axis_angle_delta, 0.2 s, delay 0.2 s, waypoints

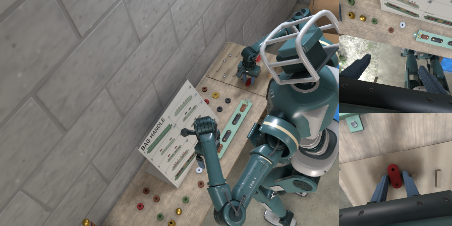R 366 -252 12, 0 1 -100, 100 4 0, 34. L 250 344 293, 0 0 -100, 0 -100 0, 110. Base. Camera -143 828 1493, 44 -39 -81, -83 -53 -19

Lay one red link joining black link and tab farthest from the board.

right position: -0.1 0.0 -0.1; rotation: 0.89 -0.39 -0.22 0.1; gripper: 0.0
left position: 0.1 -0.1 0.0
base: -0.1 0.0 0.0
